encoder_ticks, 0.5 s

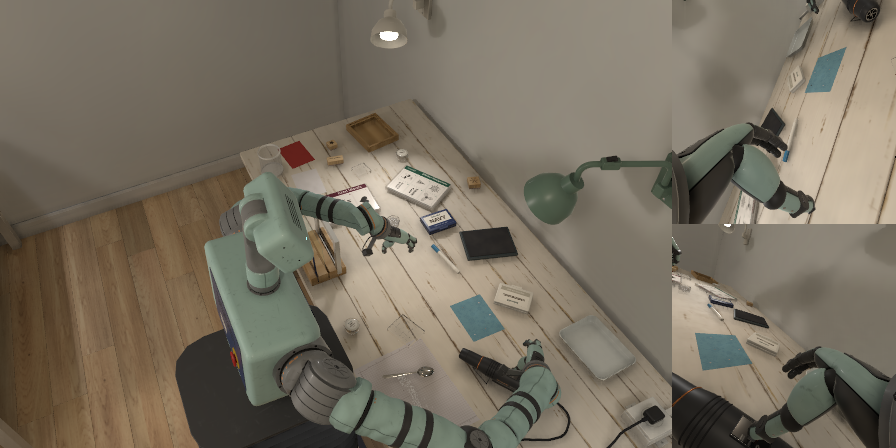R joints 56 50 -65 65 135 -35 -28, 596 -198 77, -4 42 -91, 84 51 20, 73, tips 16 -3 105, 17 82 105, 4 82 106. L joints 30 54 -35 121 55 -90 59, 464 233 123, 7 21 -98, -94 34 0, 62, tips 13 -2 105, 18 -77 106, 3 -77 105. Torso joints 269. Base. Camera -72 -748 1462, 23 64 -74, 92 -40 -6
2682,2622,1311,2783,3589,1649,1727,73,16,-3,105,17,82,105,4,82,106,2386,2659,1648,3428,2671,1021,2718,62,13,-2,105,18,-77,106,3,-77,105,269,0,0,2048

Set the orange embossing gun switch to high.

2678,2628,1296,2824,3561,1691,1741,73,10,-4,104,17,82,105,4,82,106,2387,2659,1648,3428,2672,1020,2719,63,13,-2,105,18,-77,106,3,-76,106,269,0,0,2048
